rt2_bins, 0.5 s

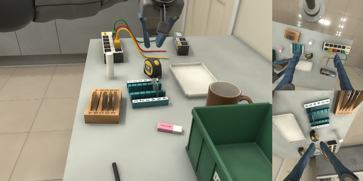R 690 -51 162, 9 50 -86, -98 18 0, 18. L 579 110 296, 0 0 -100, 18 98 0, 124. Camera 425 -655 412, 28 79 -54, 94 -33 1

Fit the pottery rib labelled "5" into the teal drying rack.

1 128 128 128 128 128 128 218 128 128 128 128 128 128 0
